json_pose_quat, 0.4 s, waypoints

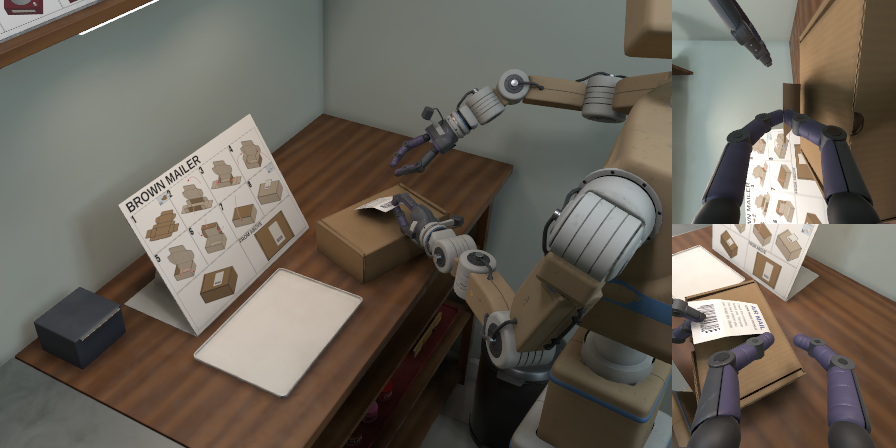R 596 -168 151, 55 61 -57, 75 -67 1, 22, tips 0 -20 146, 0 19 146. L 527 -55 133, 87 -48 -14, -14 4 -99, 0, tips 0 5 145, 0 -5 146. Base. Camera -175 1110 1058, 48 -65 -58, -80 -60 0
{"right": {"position": [0.596, -0.168, 0.151], "rotation": [0.183, -0.808, -0.366, -0.423], "gripper": 0.022, "thumb": [0.000, -0.020, 0.146], "index": [0.000, 0.019, 0.146]}, "left": {"position": [0.527, -0.055, 0.133], "rotation": [0.321, -0.396, 0.645, -0.570], "gripper": 0.000, "thumb": [0.000, 0.005, 0.145], "index": [0.000, -0.005, 0.146]}, "base": [0.000, 0.000, 0.000]}

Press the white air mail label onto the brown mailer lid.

{"right": {"position": [0.614, -0.101, 0.116], "rotation": [0.172, -0.802, -0.377, -0.430], "thumb": [0.000, -0.019, 0.146], "index": [0.000, 0.019, 0.147]}, "left": {"position": [0.522, -0.054, 0.112], "rotation": [0.250, -0.455, 0.700, -0.490], "thumb": [0.000, -0.019, 0.129], "index": [0.000, 0.033, 0.117]}}
